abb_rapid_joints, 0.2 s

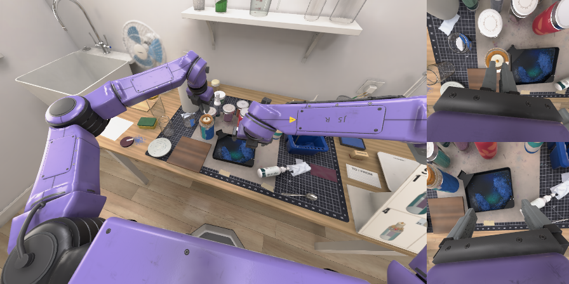R joints 132 26 62 119 72 78 68, 465 -50 194, 43 -1 -90, -3 -100 0, 94. L joints 99 38 90 88 58 100 2, 602 151 193, 25 -8 -96, -29 -96 1, 12. Torso joints 667. Base. Head 12 53. Camera 123 14 611, 59 12 -80, 20 -98 0
T_ROB_R: MoveAbsJ [132.5,25.8,61.7,119.0,71.9,77.5,68.3], vmax, fine, tool0;
T_ROB_R: g_MoveTo 94.0;
T_ROB_L: MoveAbsJ [98.6,38.4,90.3,87.8,57.9,99.7,2.3], vmax, fine, tool0;
T_ROB_L: g_MoveTo 12.4;
Set_torso [667.0];
Set_base [0.0,0.0,0.0];
Set_head [11.7,53.3];

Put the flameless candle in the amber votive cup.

T_ROB_R: MoveAbsJ [132.6,25.7,61.8,119.1,71.9,77.6,68.3], vmax, fine, tool0;
T_ROB_L: MoveAbsJ [102.3,45.0,90.8,96.1,58.6,103.3,2.3], vmax, fine, tool0;
T_ROB_L: g_MoveTo 20.4;
